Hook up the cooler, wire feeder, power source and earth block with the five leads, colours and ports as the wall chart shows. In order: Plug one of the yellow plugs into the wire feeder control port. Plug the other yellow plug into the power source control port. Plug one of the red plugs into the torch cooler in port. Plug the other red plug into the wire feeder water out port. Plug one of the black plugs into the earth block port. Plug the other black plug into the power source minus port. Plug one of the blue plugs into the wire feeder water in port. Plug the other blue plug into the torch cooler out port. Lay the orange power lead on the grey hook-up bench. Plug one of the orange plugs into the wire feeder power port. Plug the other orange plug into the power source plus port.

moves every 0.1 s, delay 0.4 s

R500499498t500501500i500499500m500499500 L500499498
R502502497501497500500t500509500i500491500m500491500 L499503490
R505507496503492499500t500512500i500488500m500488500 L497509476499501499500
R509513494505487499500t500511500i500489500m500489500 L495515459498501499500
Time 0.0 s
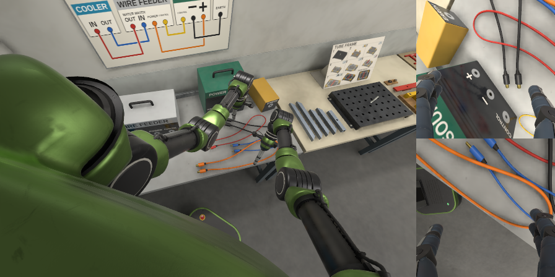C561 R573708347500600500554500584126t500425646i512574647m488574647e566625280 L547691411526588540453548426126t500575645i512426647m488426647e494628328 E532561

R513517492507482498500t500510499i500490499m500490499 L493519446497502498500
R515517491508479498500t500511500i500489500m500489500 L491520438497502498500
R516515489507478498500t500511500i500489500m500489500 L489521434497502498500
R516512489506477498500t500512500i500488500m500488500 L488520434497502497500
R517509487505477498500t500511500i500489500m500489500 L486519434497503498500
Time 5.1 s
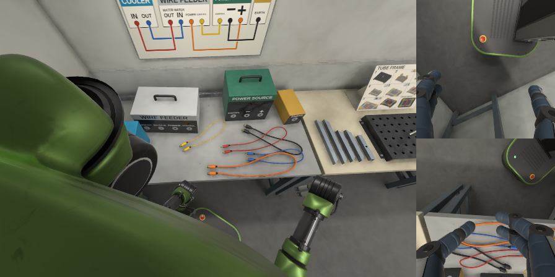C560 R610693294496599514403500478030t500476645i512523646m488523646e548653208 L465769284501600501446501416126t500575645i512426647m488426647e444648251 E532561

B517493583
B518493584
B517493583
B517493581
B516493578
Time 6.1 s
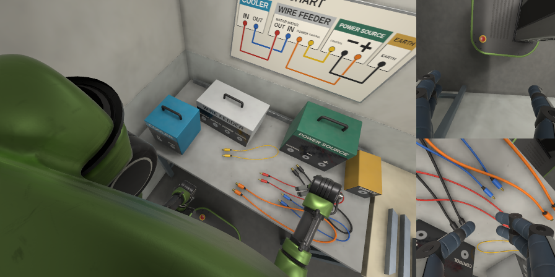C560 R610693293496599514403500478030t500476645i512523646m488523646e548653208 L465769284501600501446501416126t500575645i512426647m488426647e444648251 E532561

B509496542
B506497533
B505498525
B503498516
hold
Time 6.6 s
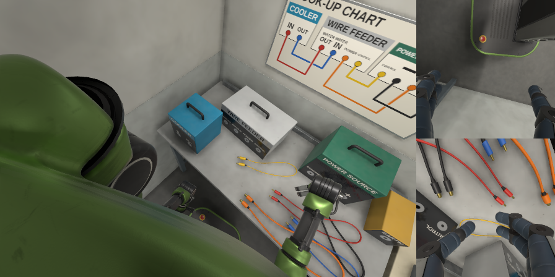C560 R610693293496599514403500478030t500476645i512523646m488523646e549653209 L465769284501600501446501416126t500575645i512426647m488426647e444648250 E532561

hold
hold
hold
hold
hold
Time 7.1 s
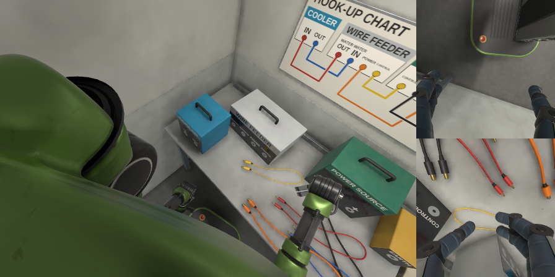C560 R610693293496599514403500478030t500476645i512523646m488523646e550653210 L465769284501600501446501416126t500575645i512426647m488426647e445648250 E532561

R491504507500495500500t500501500i500499500m500499500
R481509514499490500500t500508498i500494499m500494499
R470514522499484499500t500502500i500498500m500498500
R463517526499481499500t500509497i500492498m500492498
R459519529499479499500t500500501i500499500m500499500
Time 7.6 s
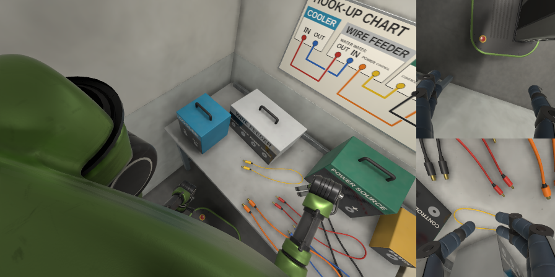C560 R610693293496599514403500478030t500476645i512523646m488523646e550653210 L466769284501600501446501416126t500575645i512426647m488426647e445648250 E532561

R458520530499478500500t500498502i500501501m500501501
R458520531500477500500t500495502
R458520531500477500500t500497501i500503501m500503501
R458520531500477499500
R458520531500478499500
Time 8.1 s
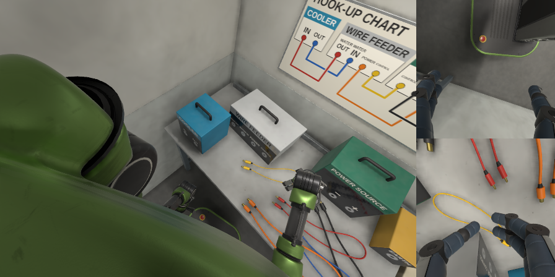C560 R595701305494599510412500452020t500481645i512518646m488518646e551653211 L466769284501600501446501416126t500575645i512426647m488426647e445648250 E532561

R459520532500478499500
R461521534500478499500
R464521537500477499500
R467521539500478499500
R472521540500478499500
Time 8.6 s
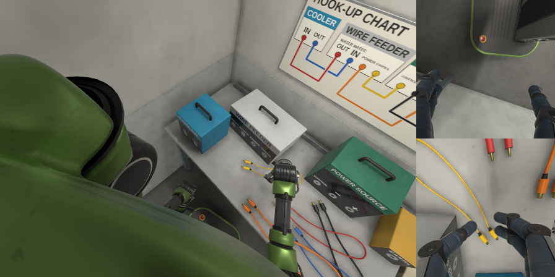C560 R579708317493599507431501428025t500478646i512521647m488521647e553653215 L466769284501600501446501416126t500575645i512426647m488426647e445648250 E532561

R476520540500480499500
R482517536500485500500
R486513530501491500500
R492508519
R496504509501498500500
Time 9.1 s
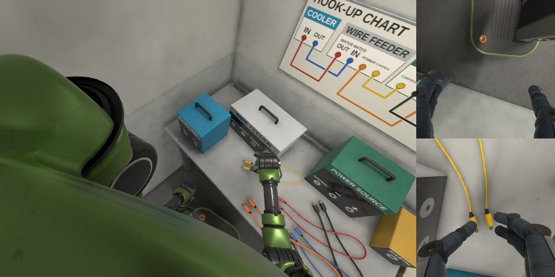C560 R565718333493600504458501409026t500478646i512521647m488521647e555652228 L466769284501600501446501416126t500575645i512426647m488426647e445648250 E532561

hold
hold
hold
hold
hold
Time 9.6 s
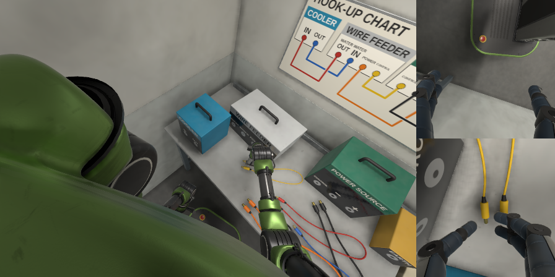C560 R561723343493600503468501405026t500478646i512521647m488521647e555650240 L466769284501600501446501416126t500575645i512426647m488426647e445648249 E532561

R500499498
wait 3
R503507500500500501500
R505515502500500502500
R507522503
R506523503500501502500
R504520501
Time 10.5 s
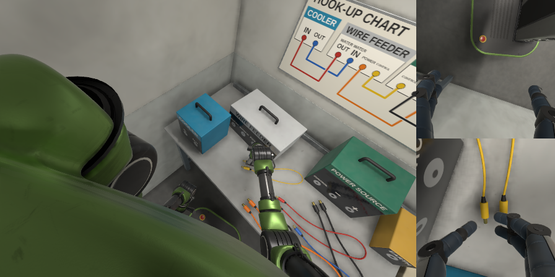C560 R561722343493600504468501405026t500478646i512521647m488521647e555650240 L466769284501600501446501416126t500575645i512426647m488426647e445648250 E532561

R502516500
R501509501
R501504503
R500503500
R499505496
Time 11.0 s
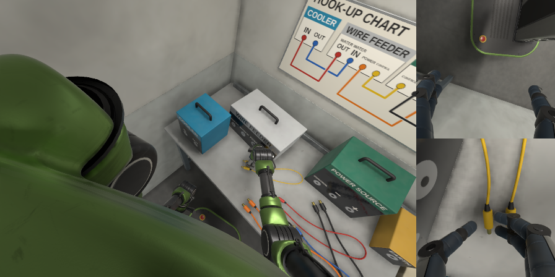C560 R563731344490600503468500405026t500478646i512521647m488521647e556649244 L466769284501600501446501416126t500575645i512426647m488426647e445648250 E532561

R499507494
R499507495
R499505497
hold
hold
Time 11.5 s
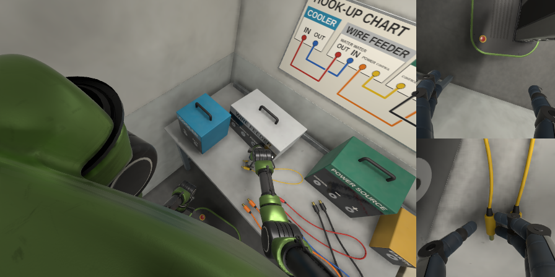C560 R563734344490599503468500405026t500478646i512521647m488521647e556648245 L466769284501600501446501416126t500575645i512426647m488426647e445648250 E532561

hold
R500501498504500499500
R499500498507500498500
R499501497507500498500
Rt500504500i500497501m500495500
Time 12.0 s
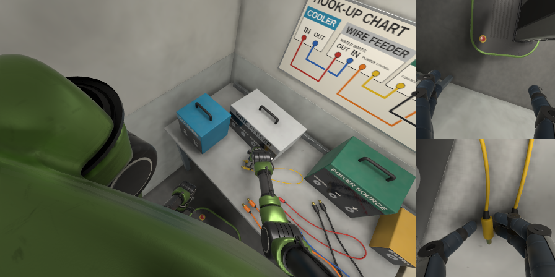C560 R563735344491600503468500405025t500478646i512520646m488521647e556648246 L466769284501600501446501416126t500575645i512426647m488426647e445648250 E532561

Rt500505500i500496501
R500502499t500505500i500496500m500495500
Rt500505500i500496500m500494500
Rt500505500i500496500m500495500
Rt500503500m500497500
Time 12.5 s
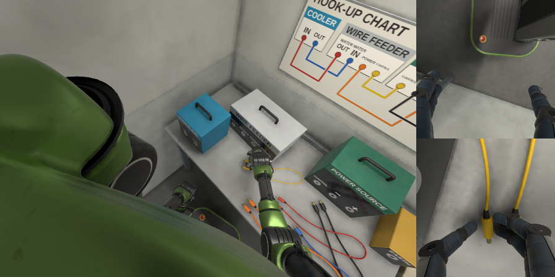C560 R563735344493599510468507406020t500481646i512518646m488518647e556649242 L466769284501600501446501416126t500575645i512426647m488426647e445648250 E532561

Rt500504499i500499500m500497499
Rt500511495i500494498m500491496
Rt500518491i500488495m500486494
Rt500519490i500487494m500485493
R499500499i500486495m500484494
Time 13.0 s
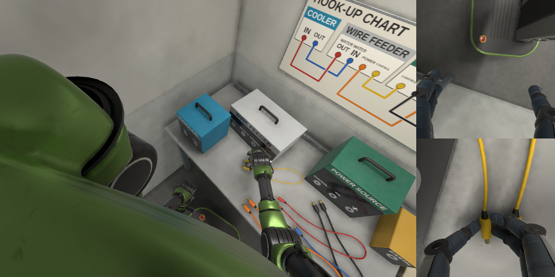C560 R563735344493599510467507406013t500484646i512515646m488515647e556649242 L466769284501600501446501416126t500575645i512426647m488426647e445648250 E532561

R497493497t500517492
R495485494
R491474491m500484493
R488468488
R486464487
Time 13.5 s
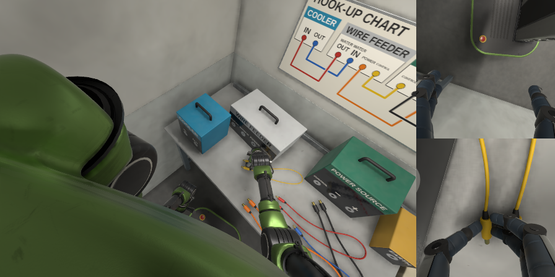C560 R563735343493599510468507406010t500487644i512515646m488514647e555650241 L466769284501600501446501416126t500575645i512426647m488426647e445648250 E532561

R487466487
R490475490
hold
hold
hold
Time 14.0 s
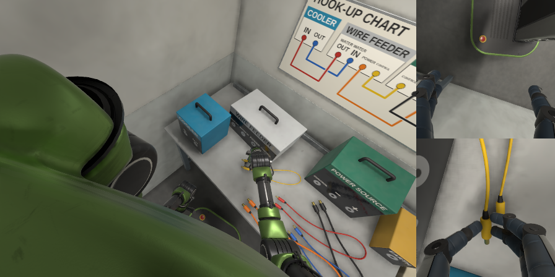C560 R558723339493599510468507406010t500487644i512515646m488514647e554652232 L466769284501600501446501416126t500575645i512426647m488426647e445648250 E532561

hold
R501499499500505500500t500524487i500479490m500478489
R501499498499510501500t500527484i500476488m500475487
R502499496498516501500t500528484
R502498496498520501500i500476488m500475487
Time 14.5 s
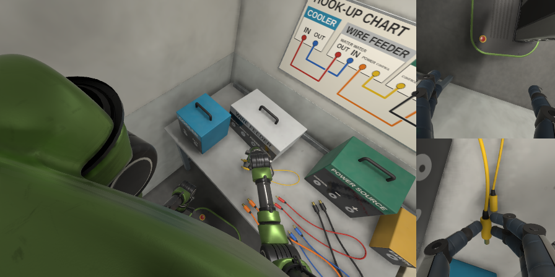C560 R557719338493599510468507406010t500487644i512515646m488514647e554652230 L466769284501600501446501416126t500575645i512426647m488426647e445648250 E532561

R503498495498522500500t500527485
R503498496498523500500
R503499496498523501500
R503499496498523501500
R504499497498523501500
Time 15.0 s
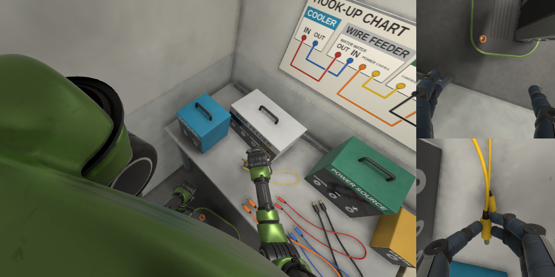C560 R558719337493599509450505413009t500488644i512514646m488513647e554652231 L466769284501600501446501416126t500575645i512426647m488426647e445648250 E532561

R505499497498523501500
R505499498498523502500
R505499498499523502500
R504499499499523502500
R505500499499523502500
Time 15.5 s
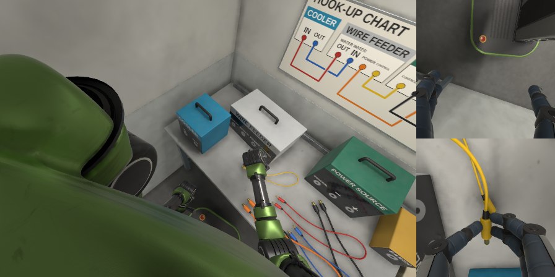C560 R559719336495600508424502435009t500488644i512514646m488513647e553651234 L466769284501600501446501416126t500575645i512426647m488426647e445648250 E532561

R504500499498523502500
R505500500498523502500
R505500500499523502500
R505500500499523502500
R505500500499523502500
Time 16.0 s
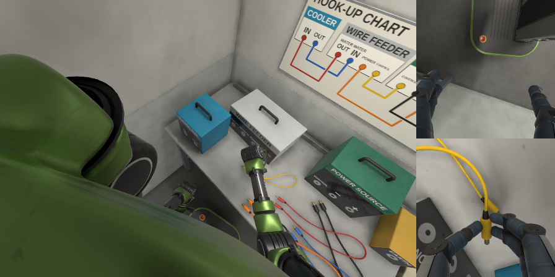C560 R561719336494599509407498464009t500488644i512514646m488513647e552650239 L466769284501600501446501416126t500575645i512426647m488426647e445648250 E532561

R504500501499523502500
R504501501500523502500
R504501501500523502500
R505500501500523502500
R505500500500523503500
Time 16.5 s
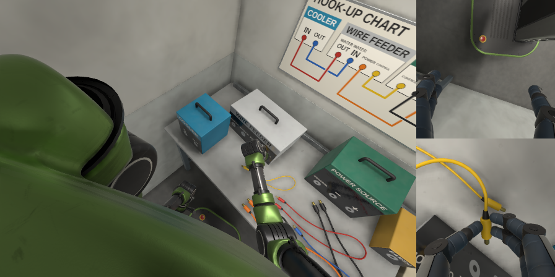C560 R563719336494599509400494497009t500488644i512514646m488513647e552648245 L466769284501600501446501416126t500575645i512426647m488426647e445648250 E532561

R504500501500523503500t500526486i500475487m500474486
R504501501500523503500
R504501501501523502500
R504500501501523502500
R504500500501523502500
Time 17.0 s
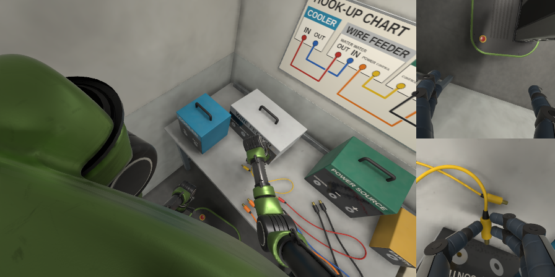C560 R565720337494599511405491531009t500488644i512514646m488513647e553646251 L466769284501600501446501416126t500575645i512426647m488426647e445648250 E532561

R504500501501523502500
R504501502501523502500
R505502503501521502500
R512503508501514501500
R518505512501507501500
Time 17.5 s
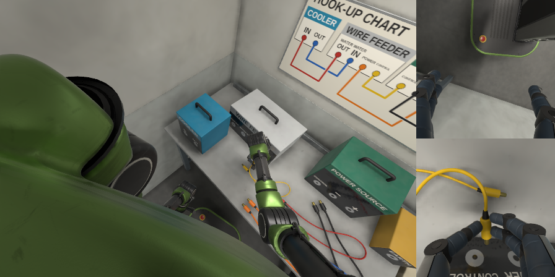C560 R567720338495599515423487563009t500487644i512514646m488513646e554644257 L466769284501600501446501416126t500575645i512426647m488426647e445648250 E532561

R516505510
hold
hold
hold
hold
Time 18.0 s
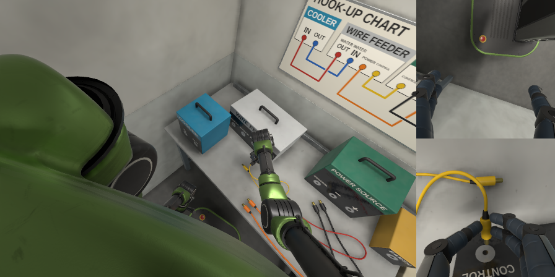C560 R571722341497599517437485576009t500487644i512514646m488513646e556641262 L466769284501600501446501416126t500575645i512426647m488426647e445648250 E532561

hold
R502499500
R505499501
R506499502501499499500
R507499502
